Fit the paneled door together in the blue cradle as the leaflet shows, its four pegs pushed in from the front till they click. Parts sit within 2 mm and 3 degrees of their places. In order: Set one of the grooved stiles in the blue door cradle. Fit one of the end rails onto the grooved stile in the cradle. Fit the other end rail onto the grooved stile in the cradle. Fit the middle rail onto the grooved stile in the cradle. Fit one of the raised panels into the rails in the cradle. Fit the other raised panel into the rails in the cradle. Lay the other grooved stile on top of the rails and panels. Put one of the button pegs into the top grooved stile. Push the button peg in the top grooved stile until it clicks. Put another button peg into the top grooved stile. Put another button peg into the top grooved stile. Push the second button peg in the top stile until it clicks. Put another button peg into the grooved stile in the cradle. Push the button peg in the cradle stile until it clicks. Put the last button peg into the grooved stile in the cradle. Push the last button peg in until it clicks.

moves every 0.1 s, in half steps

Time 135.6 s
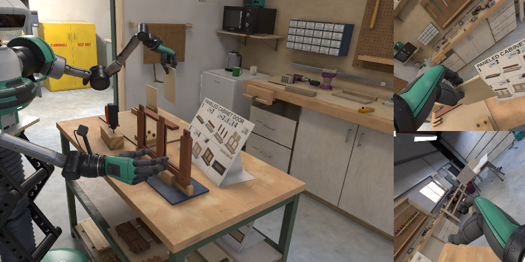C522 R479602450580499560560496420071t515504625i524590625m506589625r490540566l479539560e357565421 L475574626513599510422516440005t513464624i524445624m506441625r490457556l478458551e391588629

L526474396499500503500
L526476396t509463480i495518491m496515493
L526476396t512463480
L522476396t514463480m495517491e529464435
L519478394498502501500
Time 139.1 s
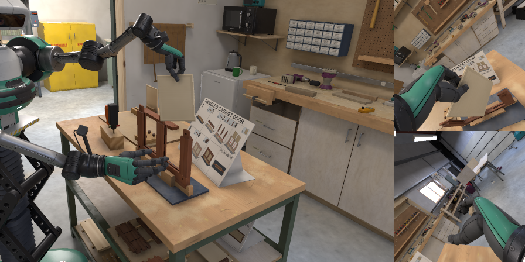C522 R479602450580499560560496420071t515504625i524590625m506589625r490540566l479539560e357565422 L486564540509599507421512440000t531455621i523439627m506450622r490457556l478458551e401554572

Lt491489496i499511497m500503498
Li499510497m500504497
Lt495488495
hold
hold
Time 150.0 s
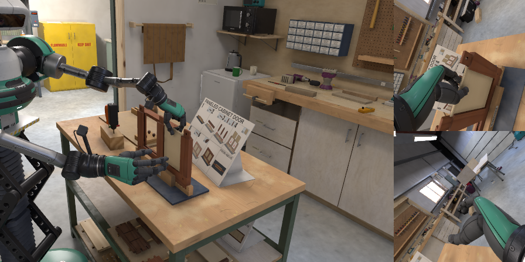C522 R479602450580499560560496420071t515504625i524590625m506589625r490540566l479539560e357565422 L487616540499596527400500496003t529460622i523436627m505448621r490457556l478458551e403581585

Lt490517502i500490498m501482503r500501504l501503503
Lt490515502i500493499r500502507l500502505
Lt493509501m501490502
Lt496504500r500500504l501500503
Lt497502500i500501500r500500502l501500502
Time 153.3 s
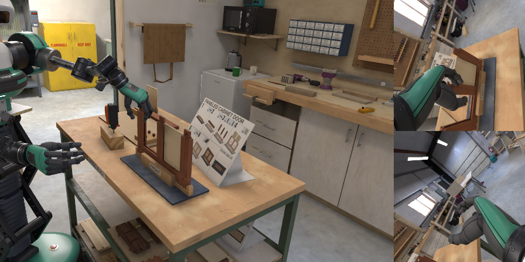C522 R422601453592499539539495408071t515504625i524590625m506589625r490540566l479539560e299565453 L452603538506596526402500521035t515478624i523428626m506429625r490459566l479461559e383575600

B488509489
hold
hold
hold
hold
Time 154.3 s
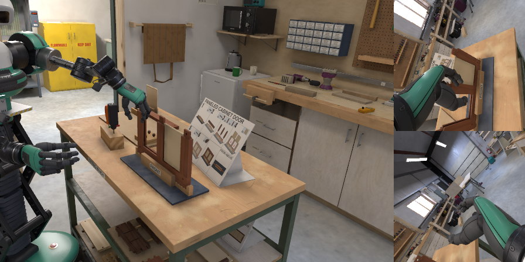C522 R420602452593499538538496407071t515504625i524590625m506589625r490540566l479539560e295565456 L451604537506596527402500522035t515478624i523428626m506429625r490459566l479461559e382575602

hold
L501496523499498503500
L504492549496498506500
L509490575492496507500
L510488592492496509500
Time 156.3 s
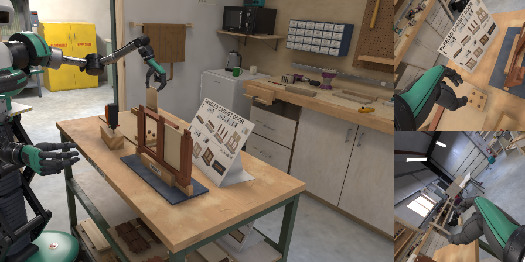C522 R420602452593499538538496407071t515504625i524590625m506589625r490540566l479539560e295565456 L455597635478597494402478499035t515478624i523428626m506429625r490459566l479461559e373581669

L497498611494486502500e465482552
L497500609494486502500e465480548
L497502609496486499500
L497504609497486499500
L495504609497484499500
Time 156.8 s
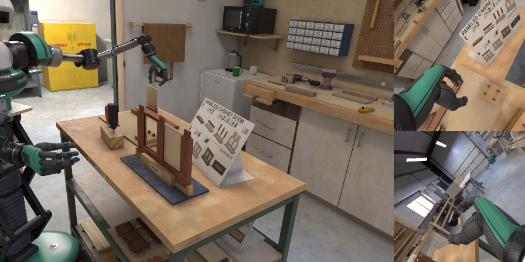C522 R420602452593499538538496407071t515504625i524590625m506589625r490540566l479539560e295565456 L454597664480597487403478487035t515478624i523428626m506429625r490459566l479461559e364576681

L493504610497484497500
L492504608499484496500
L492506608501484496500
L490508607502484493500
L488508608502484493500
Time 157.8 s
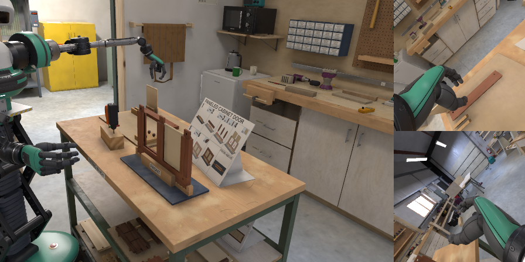C522 R420602452593499538538496407071t515504625i524590625m506589625r490540566l479539560e295565456 L449603722496599487409491459035t515478624i523428626m506429625r490459566l479461559e348561693

L480518604511484488500
L480520602513484487500
L477524601514484487500
L474528598516484486500
L472532592519484487500
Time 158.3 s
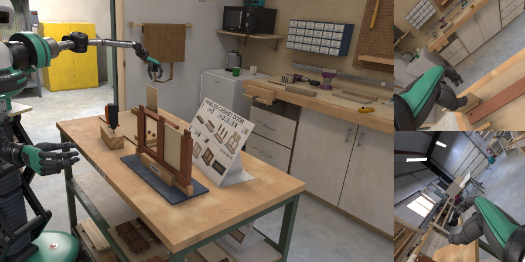C522 R420602452593499538538496407071t515504625i524590625m506589625r490540566l479539560e295565456 L443610749509600500416508446035t515478624i523428626m506429625r490459566l479461559e345557694

L469540584521486487500
L472544567517490488500
L476546548514492491500
L486542528509494495500
L494534513
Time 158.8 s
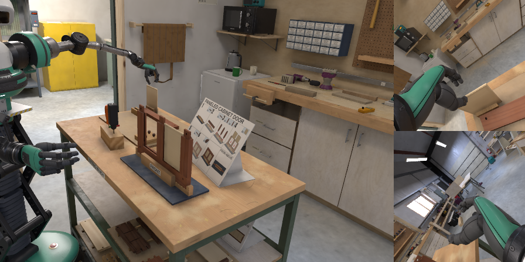C522 R420602452593499538538496407071t515504625i524590625m506589625r490540566l479539560e295565456 L437621764517598513422521441035t515478624i523428626m506429625r490459566l479461559e344558695

L497518505502500499500
L498506501502500499500
hold
hold
L497516499
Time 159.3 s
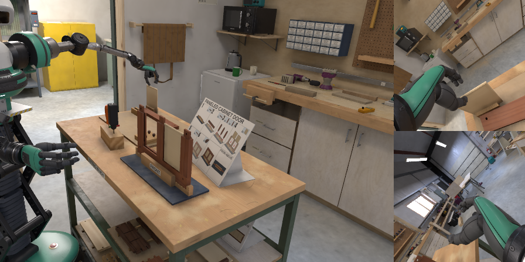C522 R420602452593499538538496407071t515504625i524590625m506589625r490540566l479539560e295565456 L437622764517598514422522441035t515478624i523428626m506429625r490459566l479461559e344559695

L497532499
L497542499
L498542501
L498540501
L500532500
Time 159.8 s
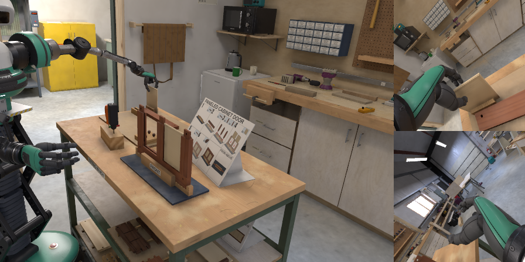C522 R420602452593499538538496407071t515504625i524590625m506589625r490540566l479539560e295565456 L437633764517598513422522441035t515478624i523428626m506429625r490459566l479461559e346565694

L500518500
hold
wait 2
Lt500495500i500505500m500504501
hold
Lt500495500i500506500m500505500
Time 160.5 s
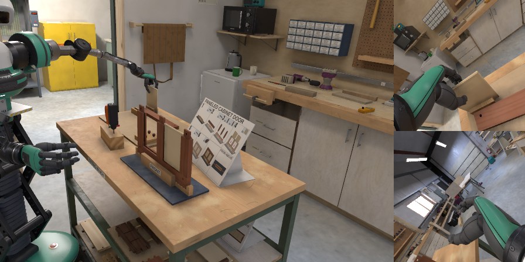C522 R420602452593499538538496407071t515504625i524590625m506589625r490540566l479539560e295565456 L437635764517598513422522441028t515475624i523432626m506432626r490459566l479461559e347567694

Lt500496500i500506500m500506500
Lt500496500i500506500m500506500
Lt500496500i500506500m500505500
Lt499496500i500506500m500506500
Lt499496500i500506500m500506500
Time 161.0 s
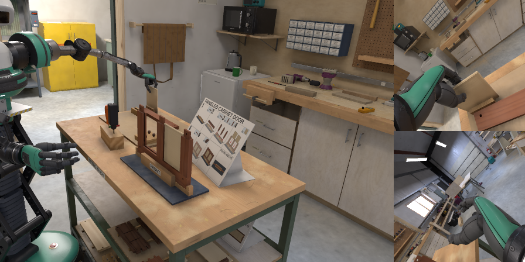C522 R420602452593499538538496407071t515504625i524590625m506589625r490540566l479539560e295565456 L437635764517598513422522441014t515469624i523441626m506440626r490459566l479461559e347567694

Lt500496500i500506500m500506500
Lt500499500i500507500m500506500
Lt500495499i500503499m500502499
Lt501487496i499505497m500504497r500500498l500499498
Lt502480493i498507496m499506496r500500497l501500497
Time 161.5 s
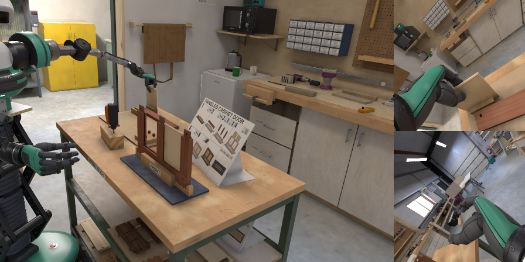C522 R420602452593499538538496407071t515504625i524590625m506589625r490540566l479539560e295565456 L437635764517598513422522441008t515468625i524445626m506444626r490459566l478461559e347567694

L500500500t502480493i498509496m499508496l501499497
Lt502481493i498511496m499510495r500500497l501499498
Lr500500497l501500498
Ll500500498
Lr500500497l500500498
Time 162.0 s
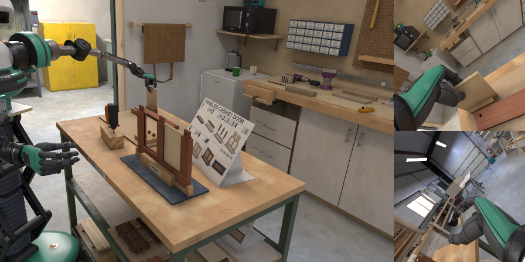C522 R420602452593499538538496407071t515504625i524590625m506589625r490540566l479539560e295565456 L437635764517598513422522441007t515466624i525445626m506444625r490459561l479460554e347567694

hold
Lr500499497l500499498
L500498500499500498500
hold
Lm500509496r500499498l500499499
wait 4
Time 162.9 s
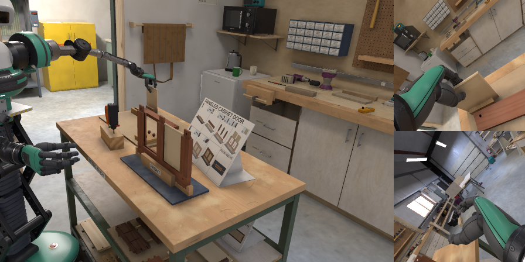C522 R420602452593499538538496407071t515504625i524590625m506589625r490540566l479539560e295565456 L437635764518598513423522441007t515466624i525445626m507444626r490458557l478458551e347566694

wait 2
Le500500500
Le500500500
Le500500500
Le500500500
L502496499
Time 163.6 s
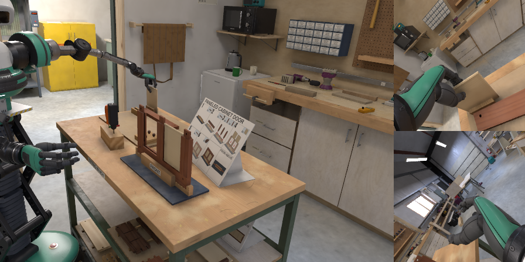C522 R420602452593499538537496407071t515504625i524590625m506589625r490540566l479539560e295565456 L437635764518598513423522441007t515466624i525445626m507444626r490458556l478458551e347567694

L501488497e496496501
L499478498e491488503
L498464501
L499450498
L499444492500502500500
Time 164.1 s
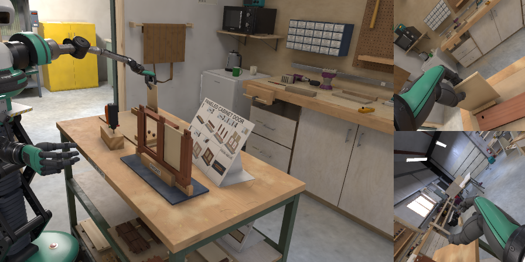C522 R420602453593499538538496407071t515504625i524590625m506589625r490540566l479539560e295565456 L437629764518598513423522441007t515466624i525445626m507444626r490458556l478458551e345563695

L501444485498504501500t503481493i497511495r499499499l500500499e472480512
L506444466496510499500e460498518
L511442446494518500500e449516519
L514438423494524500500e446530521
L518434403491530499500e451532517
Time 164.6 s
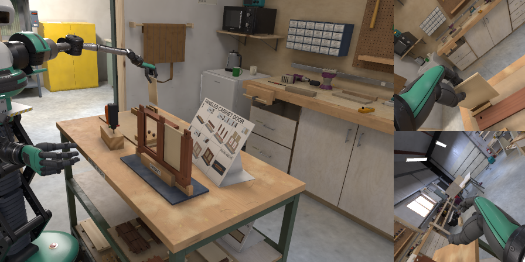C522 R420602453593499538538496407071t515504625i524590625m506589625r490540566l479539560e295565456 L438616755518598509417520448007t515467624i525445625m507444626r490457556l478458550e336562698

L520430390489534499500
L520436396489530499500
L520442403491528499500
L520442403491528499500
L518444403491526499500
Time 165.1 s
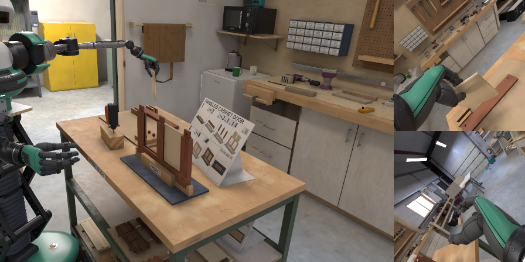C522 R420602452593499538537496407071t515504625i524590625m506589625r490540566l479539560e295565456 L443600727519598497406517471007t515467624i525445625m507445625r490457556l478458550e330564700

L518444403489524499500
L517444401492524501500
L517446401494522500500
L517448401494520500500
L518448403494518502500
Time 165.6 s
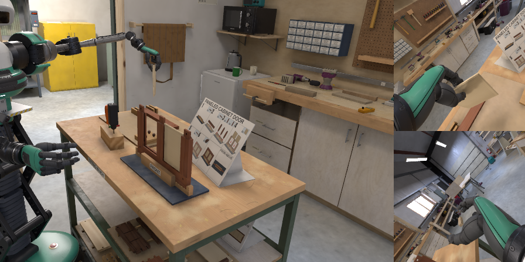C522 R420602452593499538537496407071t515504625i524590625m506589625r490540566l479539560e295565456 L447588704518598488402516489007t515467624i525445625m507445625r490457556l478458550e334563699

L516448404494516502500
L515450402496512501500
L515452402496510501500
L515452400496508501500
L515454400498506501500
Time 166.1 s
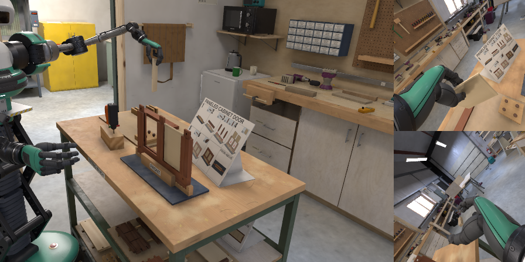C522 R420602452593499538537496407071t515504625i524590625m506589625r490540566l479539560e295565456 L452574675514597482401514501007t515467624i525445625m507445625r490457556l478458550e343562695

L515456400498504501500t504480493i497510496
L514458398
L513458396501498502500
L513460394503494501500e553480463
L513464394503490501500e553474457
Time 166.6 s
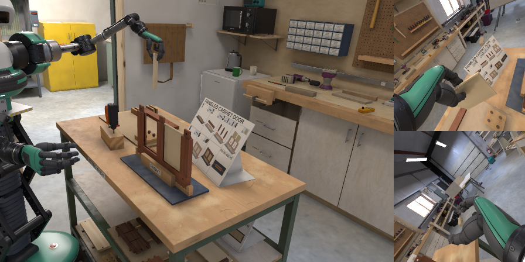C522 R420602452593499538537496407071t515504625i524590625m506589625r490540566l479539560e295565456 L456563647513598482401513500007t516467624i524445625m507445625r490457556l478458550e357559688

L513466394503488501500
L510472393505486503500
L510472391505482503500
L510478391505478503500
L507484390507474502500
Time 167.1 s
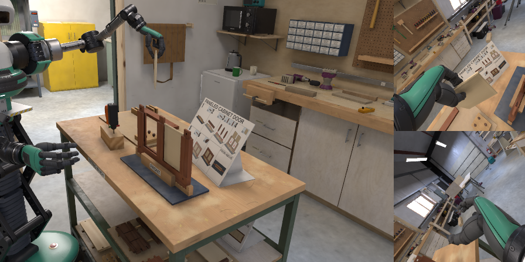C522 R420602452593499538537496407071t515504625i524590625m506589625r490540566l479539560e295565456 L459556619513598488402511486007t516467624i524445625m507445625r490457556l478458550e372552671

L506488388508470504500e549464403
L505496389508468504500e539458398
L503502391509466501500e534462387
L501514396509466501500e529476380
L496524402510466503500e520486377
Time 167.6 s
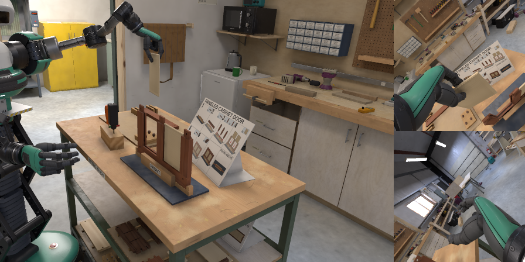C522 R420602452593499537537496407071t515504625i524590625m506589625r490540566l479539560e295565456 L461557590511599499410510458007t516467624i524445625m507445625r490457556l478458550e383543643

L495534417510468503500e509494389
L497536434507474502500e501500409
L498532456504482501500
L497526478502490499500
L497516492
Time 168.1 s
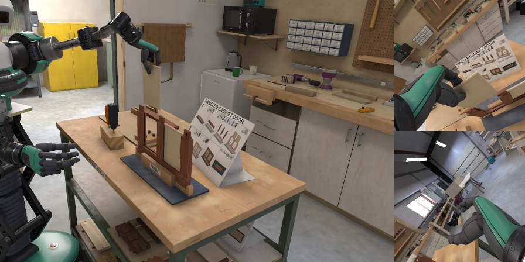C522 R420602452593499538537496407071t515504625i524590625m506589625r490540566l479539560e295565456 L460566574509599507420511440007t516467624i524445625m507445625r490457556l478458550e385543621

L498504501500500500500
hold
hold
hold
hold
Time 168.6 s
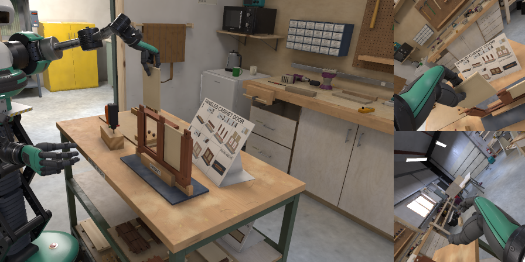C522 R420602452593499538537496407071t515504625i524590625m506589625r490540566l479539560e295565456 L460567574509599507420511440007t516467624i524445625m507445625r490457556l478458550e385544621

L500502500
L501508502503502501500
L501510502504504501500
L501508502
L501504502503502501500
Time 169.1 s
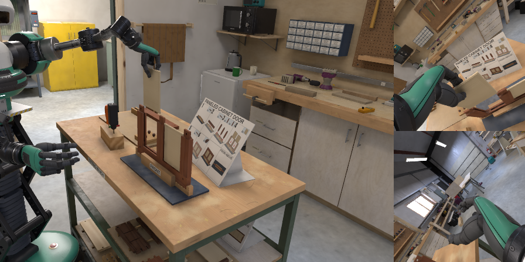C522 R420602452593499538538496407071t515504625i524590625m506589625r490540566l479539560e295565456 L460569574509599508419512442007t516467624i524445625m507445625r490457556l478458550e385545622

hold
L498498501500500500500t502480493
hold
hold
hold
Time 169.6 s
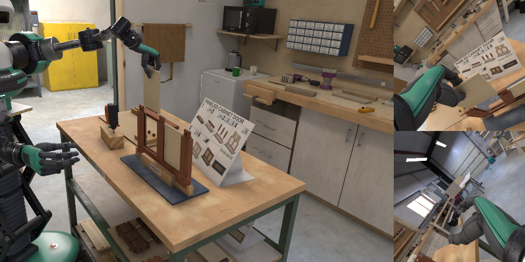C522 R420602452593499538538496407071t515504625i524590625m506589625r490540566l479539560e295565456 L460569575508599509419512443007t516467624i524445625m507445625r490457556l478458550e385545622

L498498501
L498500501500498500500
L498504501
L498508501
L498508501
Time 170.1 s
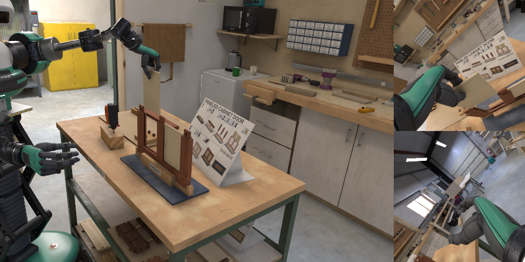C522 R420602452593499538538496407071t515504625i524590625m506589625r490540566l479539560e295565456 L460570575508599509420512442007t516467624i524445625m507445625r490457556l478458550e385545622

L498508501
L498510501
L498510501
L500508500
L500508500
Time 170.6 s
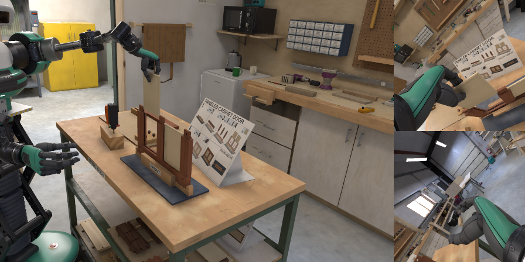C522 R420602452593499538538496407071t515504625i524590625m506589625r490540566l479539560e295565456 L460573575508599509420512442007t516467624i524445625m507445625r490457556l478458550e386547623

L498510501
L498510501
L498508501
L498508501
L498508501
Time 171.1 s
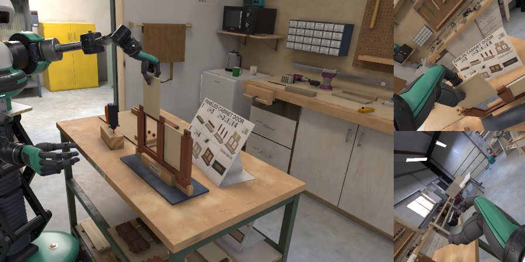C522 R420602452593499538538496407071t515504625i524590625m506589625r490540566l479539560e295565456 L460576575508599509420512442007t516467624i524445625m507445625r490457556l478458550e386548624

L500510500t502480493i498509497
L500508500
L498508501
L498504501
hold
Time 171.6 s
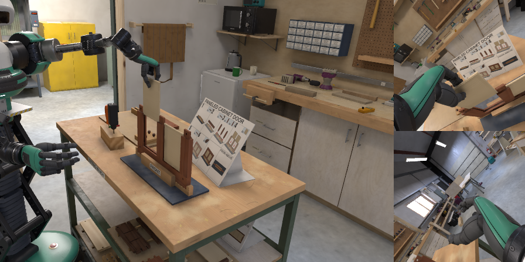C522 R420602452593499538538496407071t515504625i524590625m506589625r490540566l479539560e295565456 L460579575508599509420512442007t516467624i524445626m507445625r490457556l478458550e386550624

hold
hold
L500514500
L500532500
L498548501501500502500
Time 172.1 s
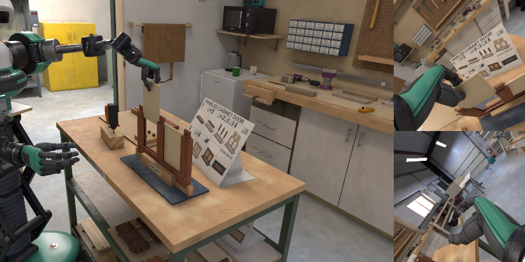C522 R420602452593499538538496407071t515504625i524590625m506589625r490540566l479539560e295565456 L460584575508599509420512442007t516467624i524445626m507445625r490457556l478458550e387552625

L498556501
L498560501e503522509
L498562501e503520508
L498560501
L498560501
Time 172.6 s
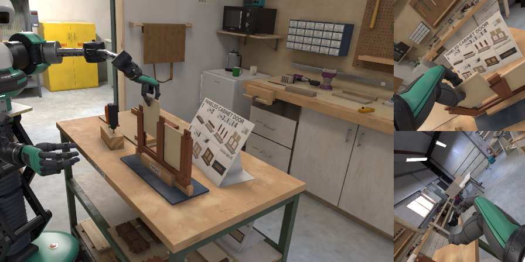C522 R420602452593499538538496407071t515504625i524590625m506589625r490540566l479539560e295565456 L460601575507599509420511442007t516467624i524445626m507445625r490457556l478458550e388558626

L500560500
L500560500
L499554498500502500500
L498546501
L498536501
